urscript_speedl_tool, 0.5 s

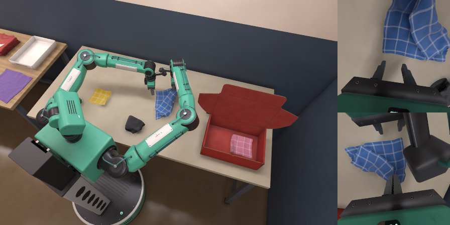R 40 1084 901, -8 100 2, -3 -2 100, 2. L -100 1136 912, 5 100 -3, 1 -3 -100, 46. Base. Camera 2019, 1 84 54, 100 -1 0

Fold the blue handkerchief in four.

speedl(in_tool([-0.025, -0.004, -0.003, -0.01, 0.05, 0.01]), a=5) # right
rq_move(245) # right
speedl(in_tool([0.036, 0.008, 0.011, 0.03, -0.09, -0.01]), a=5) # left
rq_move(149) # left
set_base([0.000, 0.000, 0.000])
